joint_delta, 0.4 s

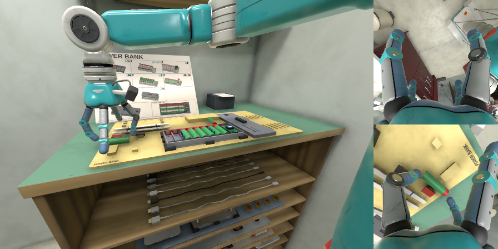R joints 89 41 -80 90 92 -82 1, 494 -121 35, 0 -1 -100, 41 91 -1, 71, tips 0 -42 123, 93 0 112, 0 42 123, -96 0 109. L joints 141 72 -94 84 -49 115 -45, 387 290 431, 0 0 -100, 0 -100 0, 126, tips 0 73 123, 73 0 123, 0 -73 123, -73 0 123. Torso joints 344. Base. Head -41 21. Camera 148 -61 174, 70 -62 -35, -66 -75 0

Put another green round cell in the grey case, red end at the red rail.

R498498499498498502500492t500505500i503500496m500495500r500500500 B500500500 E500500
